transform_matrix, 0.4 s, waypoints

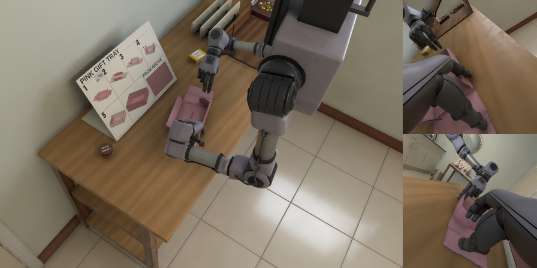R 333 -182 48, -6 43 -90, -12 90 43, 44, tips 15 18 124, 23 76 125, 5 78 125, -11 40 66, -27 38 59. L 277 76 15, -4 -2 -100, 1 100 -2, 90, tips 14 6 125, 25 -97 127, 5 -101 124, -12 -41 59, -27 -38 54. Base. Camera 10 874 1292, 17 -54 -82, -92 -40 7
right matrix: -0.992 -0.116 -0.056 0.333 -0.129 0.896 0.426 -0.182 0.001 0.430 -0.903 0.048; gripper: 0.044; thumb: 0.015 0.018 0.124; index: 0.023 0.076 0.125; middle: 0.005 0.078 0.125; ring: -0.011 0.040 0.066; little: -0.027 0.038 0.059
left matrix: -0.999 0.013 -0.044 0.277 0.013 1.000 -0.018 0.076 0.044 -0.018 -0.999 0.015; gripper: 0.090; thumb: 0.014 0.006 0.125; index: 0.025 -0.097 0.127; middle: 0.005 -0.101 0.124; ring: -0.012 -0.041 0.059; little: -0.027 -0.038 0.054
base: 0.000 0.000 0.000

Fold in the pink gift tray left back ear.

right matrix: -0.992 -0.117 -0.057 0.333 -0.130 0.897 0.422 -0.201 0.002 0.426 -0.905 0.043; gripper: 0.029; thumb: 0.015 0.024 0.124; index: 0.023 0.068 0.125; middle: 0.005 0.068 0.125
left matrix: -0.997 0.007 -0.076 0.276 0.007 1.000 0.000 0.077 0.076 -0.001 -0.997 0.007; gripper: 0.086; thumb: 0.015 0.004 0.125; index: 0.026 -0.099 0.126; middle: 0.005 -0.099 0.126; ring: -0.012 -0.041 0.060; little: -0.027 -0.039 0.055
